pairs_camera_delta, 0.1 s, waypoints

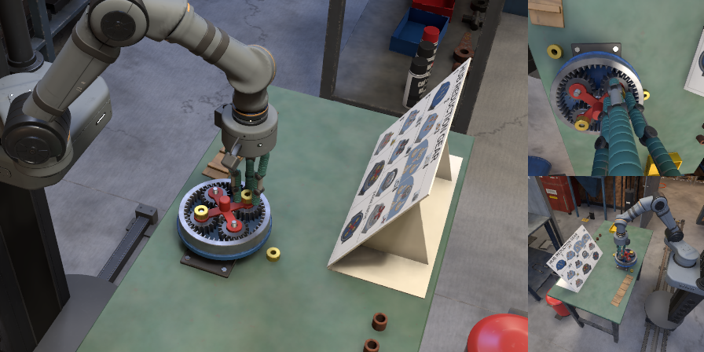R -32 34 1458, -4 72 69, 93 -23 29, 26. Base. Camera 1135, 3 -72 -70

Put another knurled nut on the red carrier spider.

position x=+1 y=+0 z=+0 rotation rx=-0.5 ry=+12.3 rz=+11.7 grip=-6 | base forward=+0 left=+1 turn_left=+0.0
